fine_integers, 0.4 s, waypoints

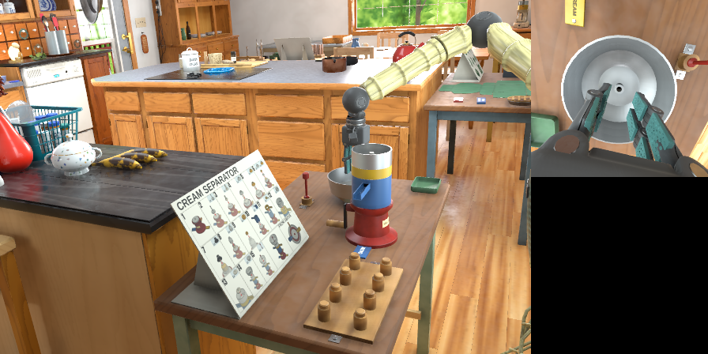R 719 -304 117, 0 1 -100, 100 -9 0, 38. Base. Camera 206 1205 668, 47 -82 -34, -88 -48 -7
71878,-30428,11715,-23110,-21205,-75,3814,0,0,0

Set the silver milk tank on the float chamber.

71912,-30300,3480,-23249,-21145,10,3813,-2,3,-4
